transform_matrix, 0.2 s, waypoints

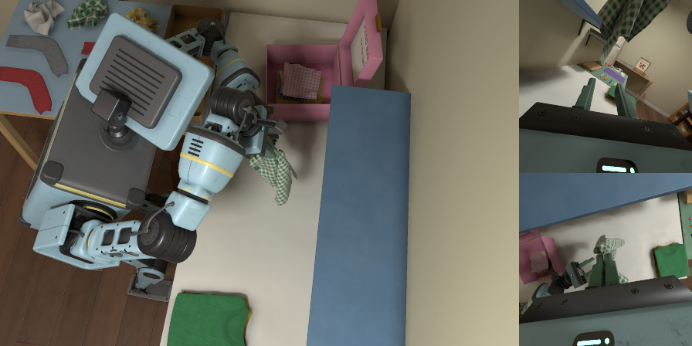R 513 -19 1241, 40 1 -91, 0 -100 -1, 3. L 485 63 1007, 33 -94 1, -91 -32 26, 36. Base. Camera 578 -639 2399, -7 43 -90, 99 13 -1
right matrix: 0.915 0.002 0.404 0.513 0.000 -1.000 0.006 -0.019 0.404 -0.006 -0.915 1.241; gripper: 0.003
left matrix: 0.238 -0.913 0.331 0.485 0.095 -0.317 -0.944 0.063 0.967 0.256 0.011 1.007; gripper: 0.036
base: 0.000 0.000 0.000

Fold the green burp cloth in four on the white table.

right matrix: 0.914 0.002 0.407 0.512 -0.001 -1.000 0.006 -0.014 0.407 -0.006 -0.914 1.255; gripper: 0.006
left matrix: 0.240 -0.912 0.332 0.495 0.228 -0.279 -0.933 0.047 0.944 0.299 0.141 1.009
